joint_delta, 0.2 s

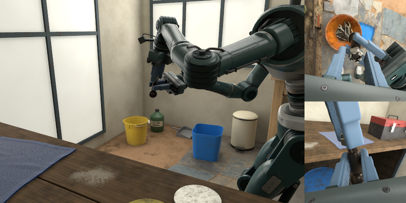R joints 25 -9 -45 85 -135 22 -54, 488 232 165, 49 87 -1, 81 -45 38, 20. L joints 61 58 -47 115 -103 91 44, 471 238 203, 31 -21 -93, -12 -98 19, 33. Torso joints 432. Camera 11 1098 382, 47 -84 -28, -87 -49 -1

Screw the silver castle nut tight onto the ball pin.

R500500500501500500500480 L484493520500493507784500
